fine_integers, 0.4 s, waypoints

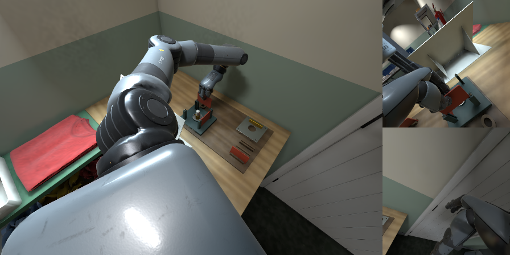R 602 1 560, 0 0 -100, 100 0 0, 96, tips 17 -13 122, 29 106 123, 6 107 125, -18 107 121. L 444 523 160, -7 0 -100, 96 26 -7, 0, tips 17 -40 123, 24 -55 124, 6 -54 124, -13 -42 57. Base. Head 59 55. Camera 88 62 698, 30 49 -82, 86 -51 0
60195,140,56030,-22212,-22213,10,9600,1684,-1270,12194,2906,10596,12350,560,10699,12461,-1797,10678,12108,44425,52253,15982,-18723,-24525,726,0,1654,-3973,12298,2421,-5501,12442,560,-5427,12390,-1348,-4204,5682,0,0,0,10304,9588

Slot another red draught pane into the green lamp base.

60169,135,56044,-22214,-22216,7,9600,1682,-1267,12195,2905,10594,12350,560,10697,12462,-1797,10676,12109,44473,51899,15456,-18729,-24525,729,0,1759,-4985,11965,2417,-4966,12266,560,-4993,12163,-1328,-4127,5754,-2,1,3,10296,9576
